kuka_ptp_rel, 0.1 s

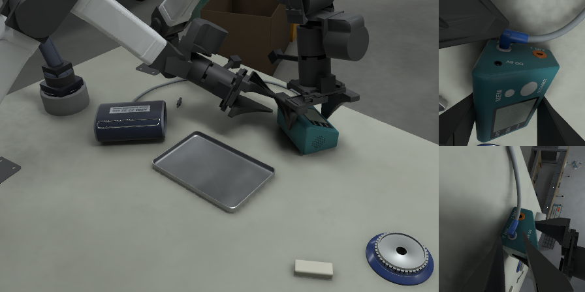R joints 62 43 95 -15 133 95, 420 189 34, 89 21 -40, 29 40 87, 29. L joints 17 43 64 60 86 -21, 509 166 35, 20 -14 -97, 63 78 2, 74. Camera 780 -549 564, -44 65 -62, 84 54 -3

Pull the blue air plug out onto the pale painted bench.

R: PTP_REL {A1 -0.15, A2 0.28, A3 -0.43, A4 0.01, A5 -0.21, A6 -0.12}
L: GRIP(67.4)
